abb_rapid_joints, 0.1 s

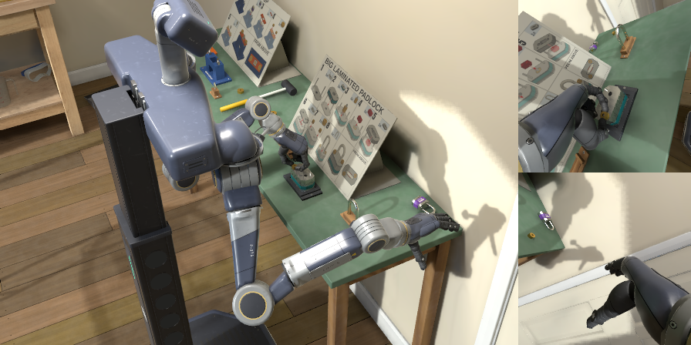R joints 101 43 -79 105 56 -45 -41, 496 -434 183, 50 -29 -82, 84 39 37, 96, tips 15 -12 123, 21 106 124, 4 106 125, -13 107 122, -28 104 102. L joints 57 -3 -54 113 22 -83 -40, 403 130 55, 1 1 -100, -77 64 0, 1, tips 10 -35 106, 24 -57 109, 6 -44 69, -10 -42 62, -22 -40 56. Torso joints 660. Base. Camera -298 -1254 1346, 30 71 -64, 90 -42 -5
T_ROB_R: MoveAbsJ [101.3,43.1,-79.0,105.4,56.5,-44.9,-40.9], vmax, fine, tool0;
T_ROB_R: g_MoveTo 96.0;
T_ROB_R: Set_thumb [15.0,-12.1,123.1];
T_ROB_R: Set_index [21.1,105.7,124.2];
T_ROB_R: Set_middle [3.9,106.3,125.3];
T_ROB_R: Set_ring [-12.5,106.7,121.6];
T_ROB_R: Set_little [-28.2,104.4,102.2];
T_ROB_L: MoveAbsJ [56.5,-2.6,-54.0,113.5,22.1,-83.5,-40.1], vmax, fine, tool0;
T_ROB_L: g_MoveTo 0.6;
T_ROB_L: Set_thumb [10.1,-35.3,106.2];
T_ROB_L: Set_index [24.4,-57.3,108.5];
T_ROB_L: Set_middle [6.5,-44.4,69.1];
T_ROB_L: Set_ring [-9.8,-42.2,61.9];
T_ROB_L: Set_little [-21.9,-40.4,56.0];
Set_torso [660.3];
Set_base [0.0,0.0,0.0];

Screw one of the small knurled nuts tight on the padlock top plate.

T_ROB_R: Set_thumb [14.9,-12.0,123.1];
T_ROB_R: Set_ring [-12.6,106.7,121.6];
T_ROB_L: MoveAbsJ [56.5,-2.6,-54.0,113.3,22.0,-83.5,-40.1], vmax, fine, tool0;
T_ROB_L: g_MoveTo 0.0;
T_ROB_L: Set_thumb [8.1,-36.3,106.2];
T_ROB_L: Set_index [26.4,-55.3,108.5];
T_ROB_L: Set_middle [6.4,-44.5,68.5];
T_ROB_L: Set_ring [-9.8,-42.2,62.1];
T_ROB_L: Set_little [-21.0,-40.6,55.1];
Set_base [-0.2,0.2,0.0];
